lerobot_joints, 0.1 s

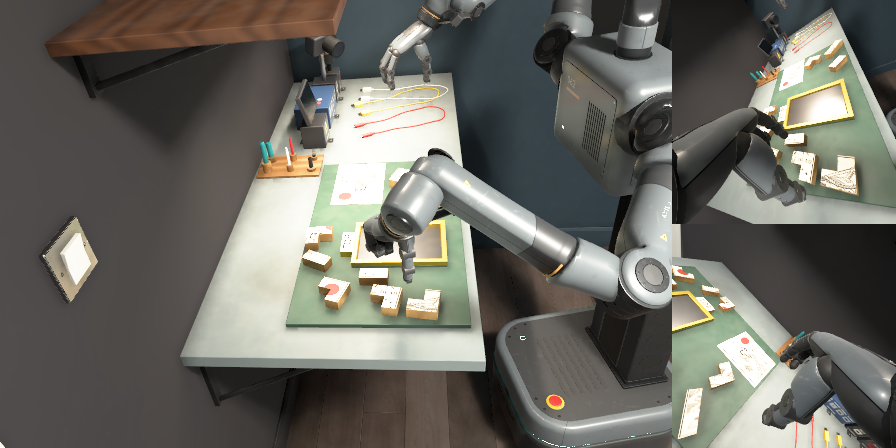R joints 41 147 -22 144 120 -41 38, 431 -299 252, -1 0 -100, 100 0 -1, 72, tips 17 2 124, 28 91 125, 6 92 125, -17 92 121. L joints 42 56 -15 99 94 -90 -34, 581 235 145, -1 0 -100, -29 96 0, 49, tips 17 -2 124, 28 -90 125, 6 -44 75, -13 -40 67. Torso joints 563. Camera 702 1010 827, -2 -80 -60, -99 12 -12
{"right_j1.pos": 41.1, "right_j2.pos": 146.7, "right_j3.pos": -22.5, "right_j4.pos": 143.9, "right_j5.pos": 120.1, "right_j6.pos": -41.2, "right_j7.pos": 38.4, "right_grip.pos": 75, "right_thumb_x.pos": 16.9, "right_thumb_y.pos": 2.4, "right_thumb_z.pos": 123.9, "right_index_x.pos": 27.6, "right_index_y.pos": 91.1, "right_index_z.pos": 124.9, "right_middle_x.pos": 5.6, "right_middle_y.pos": 91.6, "right_middle_z.pos": 124.6, "right_ring_x.pos": -16.6, "right_ring_y.pos": 91.6, "right_ring_z.pos": 121.1, "left_j1.pos": 42.1, "left_j2.pos": 56.4, "left_j3.pos": -14.8, "left_j4.pos": 99.2, "left_j5.pos": 94.2, "left_j6.pos": -90.4, "left_j7.pos": -33.8, "left_grip.pos": 51, "left_thumb_x.pos": 17.1, "left_thumb_y.pos": -1.7, "left_thumb_z.pos": 123.8, "left_index_x.pos": 27.5, "left_index_y.pos": -90.3, "left_index_z.pos": 125.1, "left_middle_x.pos": 5.6, "left_middle_y.pos": -43.8, "left_middle_z.pos": 74.6, "left_ring_x.pos": -13.1, "left_ring_y.pos": -40.3, "left_ring_z.pos": 67.3, "t1.pos": 563.0}

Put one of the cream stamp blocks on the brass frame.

{"right_j1.pos": 41.2, "right_j2.pos": 146.6, "right_j3.pos": -22.3, "right_j4.pos": 143.9, "right_j5.pos": 120.1, "right_j6.pos": -41.4, "right_j7.pos": 38.6, "right_grip.pos": 76, "right_thumb_x.pos": 17.1, "right_thumb_y.pos": 2.2, "right_thumb_z.pos": 124.1, "right_index_x.pos": 27.5, "right_index_y.pos": 91.3, "right_index_z.pos": 124.9, "right_middle_x.pos": 5.6, "right_middle_y.pos": 92.3, "right_middle_z.pos": 124.6, "right_ring_x.pos": -17.0, "right_ring_y.pos": 91.2, "right_ring_z.pos": 121.1, "left_j1.pos": 47.1, "left_j2.pos": 50.8, "left_j3.pos": -19.6, "left_j4.pos": 88.7, "left_j5.pos": 97.0, "left_j6.pos": -96.5, "left_j7.pos": -53.3, "left_grip.pos": 51, "left_thumb_x.pos": 17.1, "left_thumb_y.pos": -1.5, "left_thumb_z.pos": 123.8, "left_index_x.pos": 27.6, "left_index_y.pos": -90.5, "left_index_z.pos": 125.1, "left_middle_x.pos": 5.6, "left_middle_y.pos": -43.8, "left_middle_z.pos": 74.5, "left_ring_x.pos": -13.1, "left_ring_y.pos": -40.4, "left_ring_z.pos": 67.3, "t1.pos": 563.0}
